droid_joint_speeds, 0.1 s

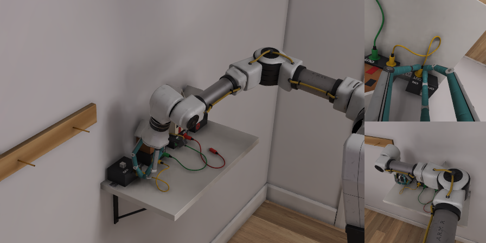R joints 102 7 -99 88 80 -80 1, 674 112 27, 28 0 -96, 14 99 4, 5, tips 0 -19 198, 4 -4 199, -2 0 200. Torso joints 270. Base. Camera -213 1381 1095, 44 -75 -49, -85 -53 3

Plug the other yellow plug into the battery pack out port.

[0.00, 0.04, -0.01, 0.13, -0.03, -0.01, 0.10, 0.93, 0.000, 0.000, 0.000, 0.000, 0.000, 0.000, 0.000, 0.000, 0.000, 0.000, 0.000, 0.000, 0.00]
